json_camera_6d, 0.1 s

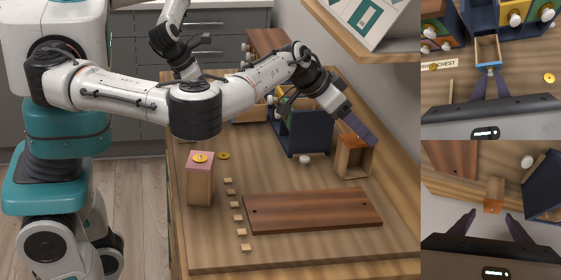R 336 -24 1191, 68 53 51, -25 -50 83, 88. L 28 -86 1443, 55 67 50, 15 51 -85, 24. Base. Camera 724, 2 -86 -51
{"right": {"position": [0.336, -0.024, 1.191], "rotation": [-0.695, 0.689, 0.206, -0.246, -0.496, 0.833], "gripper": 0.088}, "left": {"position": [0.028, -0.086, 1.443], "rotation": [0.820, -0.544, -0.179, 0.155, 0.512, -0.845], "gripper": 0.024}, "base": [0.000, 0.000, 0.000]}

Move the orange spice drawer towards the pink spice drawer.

{"right": {"position": [0.337, -0.023, 1.192], "rotation": [-0.695, 0.689, 0.206, -0.245, -0.496, 0.833], "gripper": 0.088}, "left": {"position": [0.030, -0.087, 1.443], "rotation": [0.819, -0.545, -0.179, 0.155, 0.511, -0.845], "gripper": 0.000}, "base": [0.000, 0.000, 0.000]}
